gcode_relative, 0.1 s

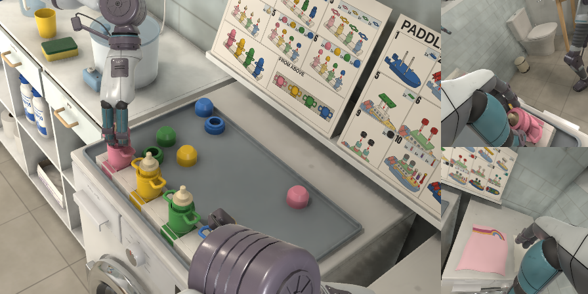R 769 -378 302, 0 0 -100, 100 0 0, 119, tips 21 -14 152, 30 130 154, 6 130 154. L 609 295 127, 1 1 -100, 16 99 1, 42, tips 22 -27 153, 34 -89 155, 9 -89 153. Camera 531 -653 912, 23 71 -66, 96 -26 6

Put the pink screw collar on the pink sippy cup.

T2 G91 G1 X-0.1 Y0.0 Z0.0 A0.5 B0.1 C-11.5 S26.9
